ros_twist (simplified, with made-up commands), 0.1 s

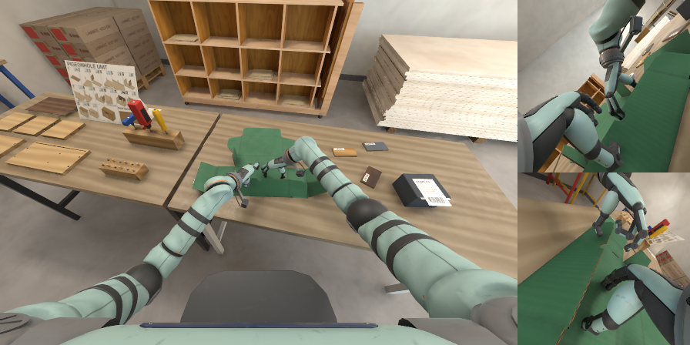R 544 -64 14, 1 1 -100, 21 98 1, 59, tips 13 2 104, 17 73 105, 3 75 105. L 507 20 61, 41 -25 -88, -74 46 -48, 36, tips 12 -7 94, 13 -73 96, 5 -37 62. Base. Head 0 49. Camera 88 -1 609, 63 0 -78, 0 -100 0

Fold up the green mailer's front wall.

right_twist: {linear: {x: 0.000, y: 0.000, z: 0.000}, angular: {x: 0.00, y: 0.00, z: 0.00}}
right_gripper: {position: 0.057}
right_thumb: {thumb_x: 0.000, thumb_y: 0.000, thumb_z: 0.000}
right_index: {index_x: 0.000, index_y: 0.000, index_z: 0.000}
right_middle: {middle_x: 0.000, middle_y: 0.000, middle_z: 0.000}
left_twist: {linear: {x: -0.211, y: 0.029, z: 0.066}, angular: {x: -0.17, y: -0.30, z: -0.04}}
left_gripper: {position: 0.036}
left_thumb: {thumb_x: 0.000, thumb_y: 0.000, thumb_z: 0.000}
left_index: {index_x: 0.000, index_y: 0.000, index_z: 0.000}
left_middle: {middle_x: 0.000, middle_y: 0.000, middle_z: 0.000}
cmd_vel: {linear: {x: 0.000, y: 0.000}, angular: {z: 0.00}}
head: {pan: 0.00, tilt: 0.00}
